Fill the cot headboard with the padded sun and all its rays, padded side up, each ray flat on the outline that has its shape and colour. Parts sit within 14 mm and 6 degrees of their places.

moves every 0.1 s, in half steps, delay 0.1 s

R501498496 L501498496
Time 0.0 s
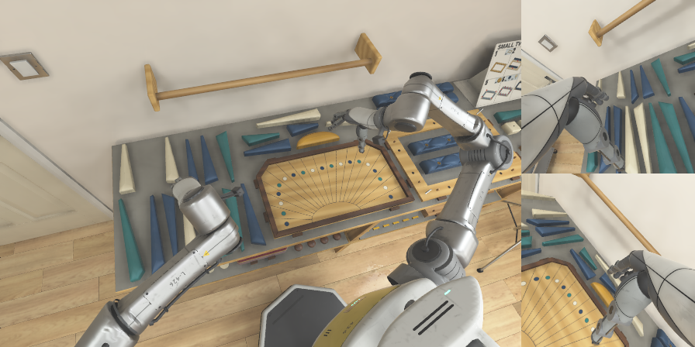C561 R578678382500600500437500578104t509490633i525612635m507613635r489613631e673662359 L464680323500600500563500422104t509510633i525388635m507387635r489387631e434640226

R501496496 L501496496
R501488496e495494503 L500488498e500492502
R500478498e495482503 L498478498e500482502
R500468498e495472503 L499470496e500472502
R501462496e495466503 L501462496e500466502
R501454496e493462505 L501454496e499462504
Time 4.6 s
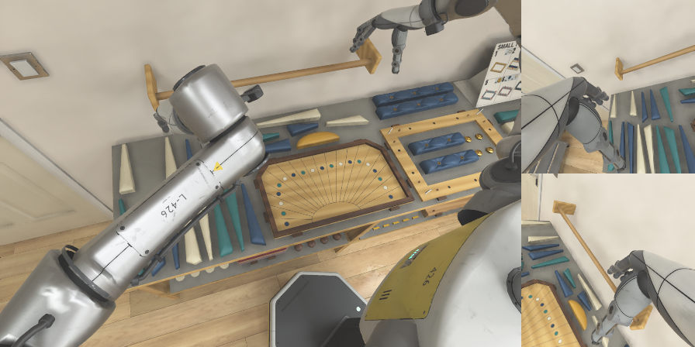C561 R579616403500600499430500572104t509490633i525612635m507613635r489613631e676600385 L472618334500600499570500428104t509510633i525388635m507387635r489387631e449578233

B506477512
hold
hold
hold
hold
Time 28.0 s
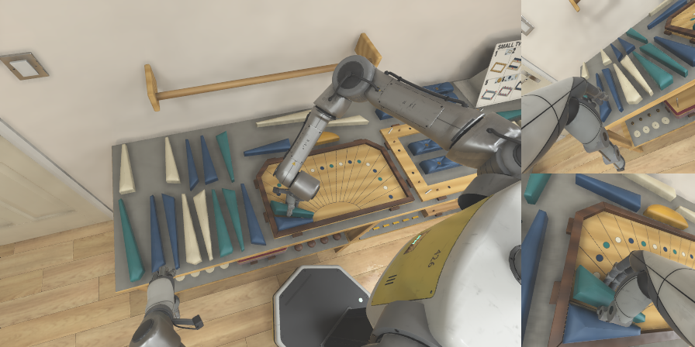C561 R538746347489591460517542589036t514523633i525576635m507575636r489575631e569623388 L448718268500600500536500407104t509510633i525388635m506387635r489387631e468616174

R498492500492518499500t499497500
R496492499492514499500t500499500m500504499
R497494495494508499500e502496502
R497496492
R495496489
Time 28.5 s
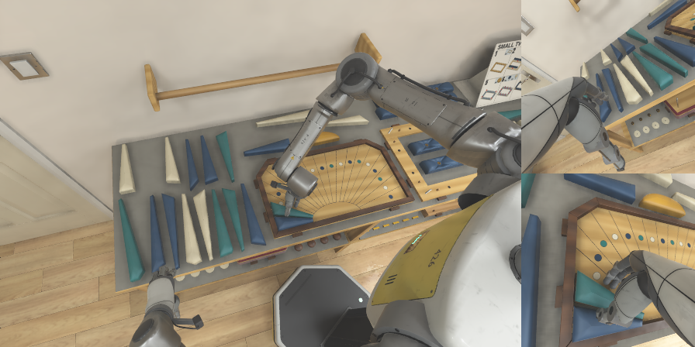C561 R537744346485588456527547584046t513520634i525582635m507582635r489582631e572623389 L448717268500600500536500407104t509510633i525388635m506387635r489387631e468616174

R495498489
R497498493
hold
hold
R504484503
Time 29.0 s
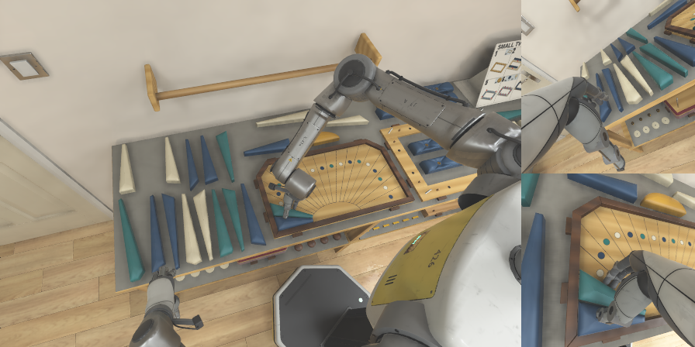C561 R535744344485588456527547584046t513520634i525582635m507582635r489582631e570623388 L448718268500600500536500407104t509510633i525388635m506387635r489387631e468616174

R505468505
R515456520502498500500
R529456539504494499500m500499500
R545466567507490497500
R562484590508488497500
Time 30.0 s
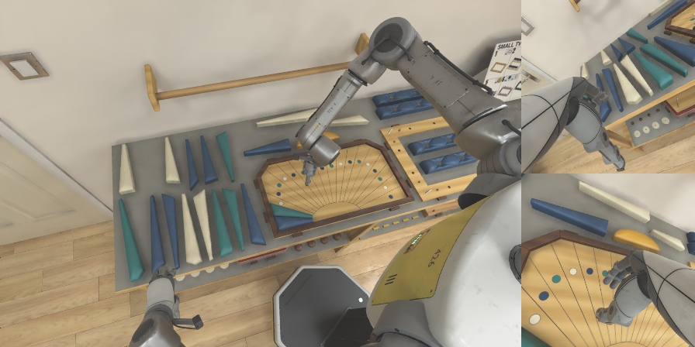C561 R558735378495594465514535593046t514520634i525582635m507582635r489582631e590608402 L448718268500600500536500407104t509510633i525388635m506387635r489387631e468616174

R576502606514484500500r500499500e595496530
R576504606514486500500e598500524
R574504606514486500500e594502518
R574504606514484500500e595504512
R573502608514484500500
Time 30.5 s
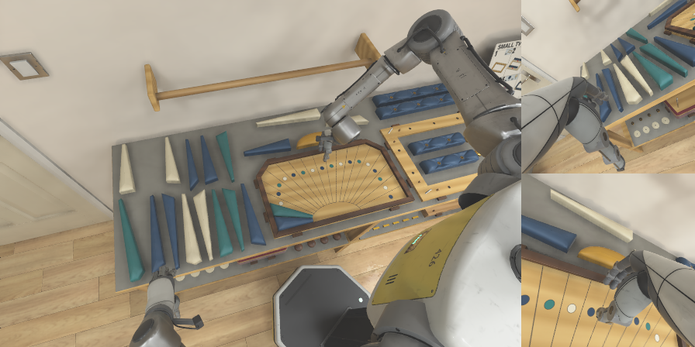C561 R577736407500597476500524597045t514520634i525581635m507581635r489581631e617607409 L448717268500600500536500407104t509510633i525388635m506387635r489387631e468616174

R576504606514486502500e572500502
R576504606514486502500e577506499
R576504604514484502500
R576502606514484502500e565512495
R574502604514486504500
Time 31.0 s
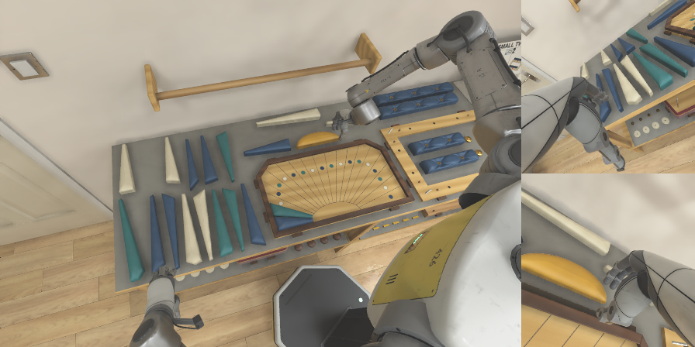C561 R597737436502599488485512598045t514520634i525581635m507581635r489581631e638607409 L448717268500600500536500407104t509510633i525388635m506387635r489387631e468616174

R569502597514486504500
R558500585512488504500e533520493
R547502569510490503500
R535502550508494503500
R524500532506496503500
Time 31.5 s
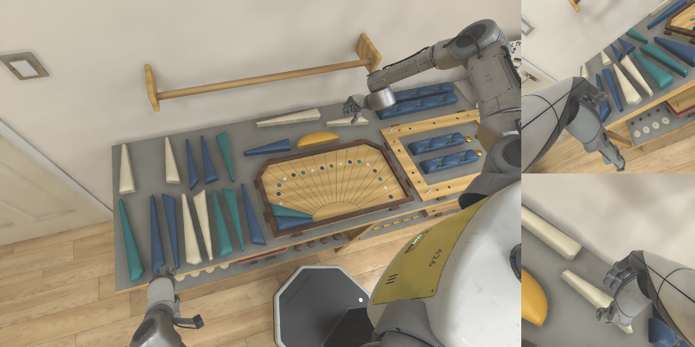C561 R613738460501600497473503596045t514520634i525581635m507581635r489581631e649611407 L448717268500600500536500407104t509510633i525388635m506387635r489387631e468616174

R512498516
hold
R498498498
hold
hold
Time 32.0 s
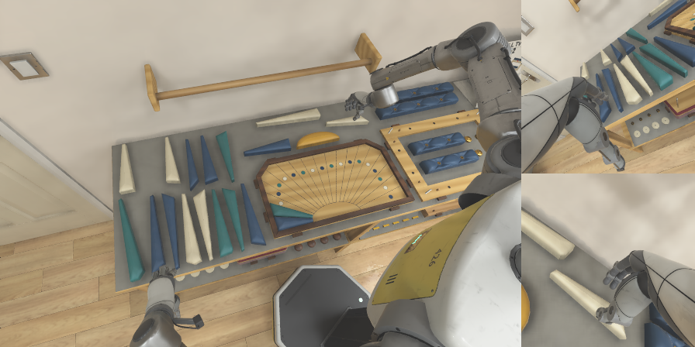C561 R615738463500600499472501596045t514520634i525581635m507581635r489581631e650612407 L448717268500600500536500407104t509510633i525388635m506387635r489387631e468616174

hold
R499498496
hold
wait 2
R500510498t500502500i500499500r500499500
R501524496502498500500t500507499i500497500m500498500r500497500
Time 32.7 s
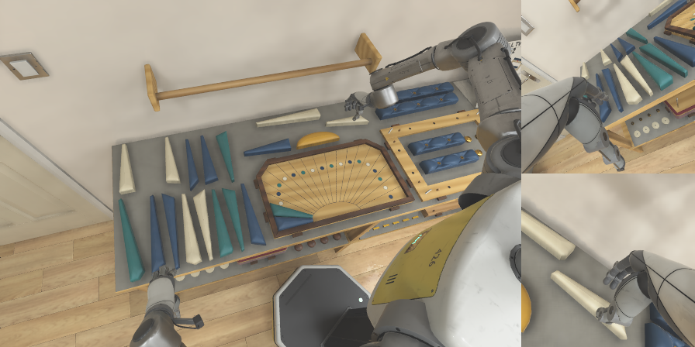C561 R615738463500600499472501596045t514520634i525581635m507581635r489581631e650612407 L448717268500600500536500407104t509510633i525388635m506387635r489387631e468616174

R503536496t500503500m500497500
R502540498t500502500m500499500r500495500e499548496
R500538498t500507499i500495499m500497499r500495500
R502532498t500501500i500498500m500498500r500498500
R500518498t500503500i500496500m500496500r500496500e501528496
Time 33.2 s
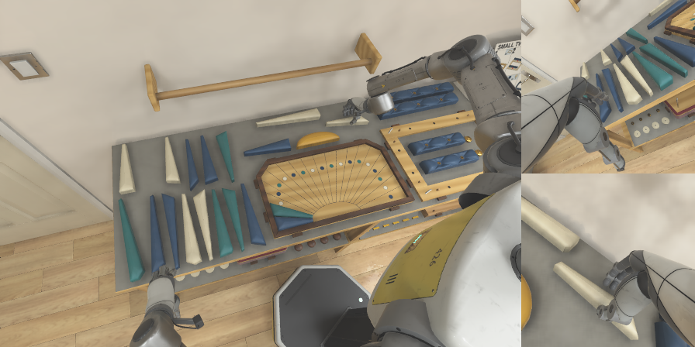C561 R615747462500600500471500596036t514526634i525577635m507579635r489576631e650621406 L448717268500600500536500407104t509510633i525388635m506387635r489387631e468616174

R502506498t499497501i500497501m500496501r500495500e509516495
Ri500496500m500496500r500495500e504510499
Ri500495500m500495500r500499500
Ri500494500m500495500r500501500
Ri500498500m500495500
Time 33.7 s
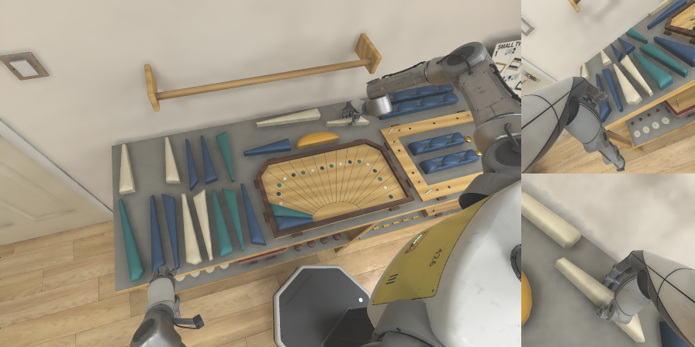C561 R615750462500600500471500596031t514525634i525572635m507572635r489571632e651625406 L448717268500600500536500407104t509510633i525388635m506387635r489387631e468616174

R500496498i500501500m500495500
R501484496t501508499i500496499m500499500r500499500
R501466496t502516497i499492498m500498499r500498499 L502498498
R497442492502506500500t502522495i499489497m500496498r500497499
R491432480502516500500t502521495i499489497m499494497r500497499
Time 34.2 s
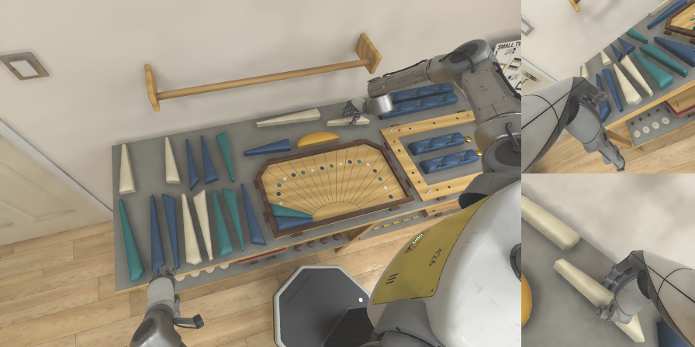C561 R615747462500600500472500596028t514526635i525569636m507570636r489571631e652622406 L448717268500600500536500407104t509510633i525388635m506387635r489387631e468616174

R474448458504538501500t502520495i499487497m499492497r500498500e508468501
R457472435506560499500t502520495e481498505
R445488421508572497500t502520494i498488496
R443494419508576497500t502521494m500493497r500498499
R441498417507576495500t502521494
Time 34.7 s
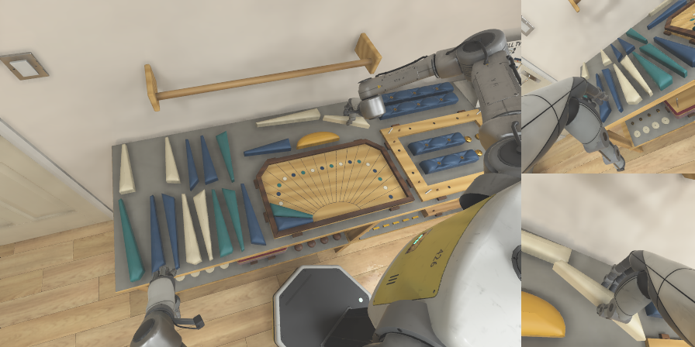C561 R607736451501600505511495599027t515526635i526569636m506569636r489570631e653617406 L448717268500600500536500407104t509510633i525388635m506387635r489387631e468616174

R443498419507576493500t502521495
R443498417507578491500t502521495r500499500
R443498419505578491500t502521495
R441498419503578490500t502521495
R443498421501576490500t501521495
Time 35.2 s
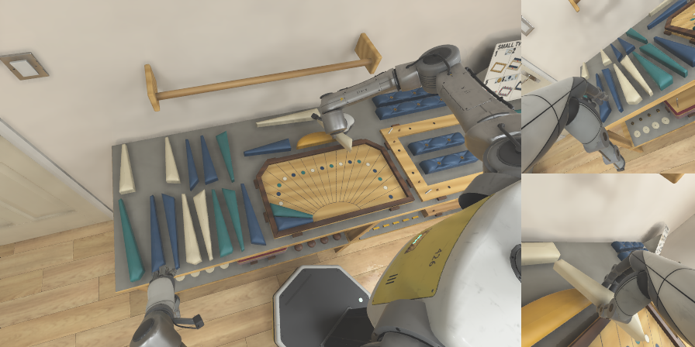C561 R592735430511599509573486567027t515526634i525568635m506569635r489570631e631630407 L448717268500600500536500407104t509510633i525388635m506387635r489387631e468616174

R443498419499576490500t501521495
R445500421499578490500t501521495e405540472
R447500422497578490500t501521495e399520473
R444498423497576490500t501521495e407510472
R444498423495578491500t501521495e427522471
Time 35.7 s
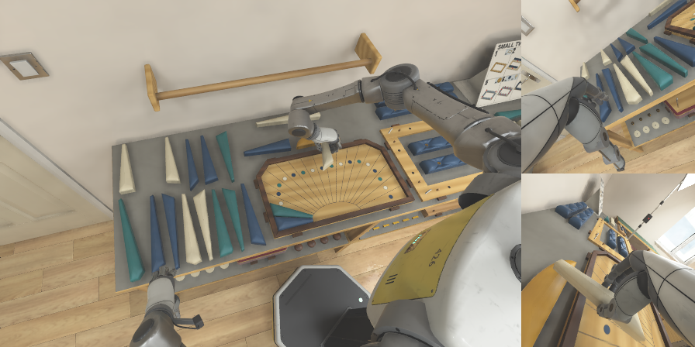C561 R578734409522597497597478504027t514526635i525568635m506569635r489570631e608641401 L448717268500600500536500407104t509510633i525388635m506387635r489387631e468616174

R446500425495578491500t501521495
R448500426493578493500t501521495
R450502426493578495500t501521494
R452502424491578495500t501521494
R453502422490578497500t501521494
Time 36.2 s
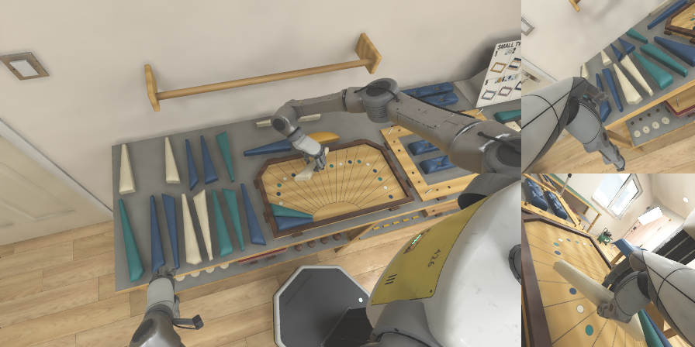C561 R563734389522595477575469442027t514526635i525568635m506569635r489570631e598650394 L448717268500600500536500407104t509510633i525388635m506387635r489387631e468616174

R452502424490578499500t501521495
R452502424490578501500t501521495
R454502425488578500500t501521495
R458500427488576502500t501521495
R465500436489566505500t501521495
